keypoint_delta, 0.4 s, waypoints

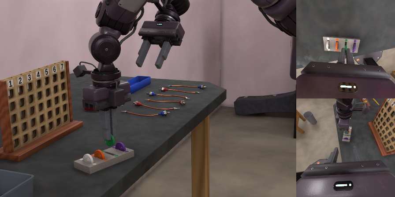R -4 230 1247, -37 71 -60, -85 0 52, 48. L -105 372 1096, 0 100 0, 70 0 72, 5. Camera 439, -1 25 97, 100 3 0

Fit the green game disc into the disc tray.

R500500500 L499510501497500495504500502
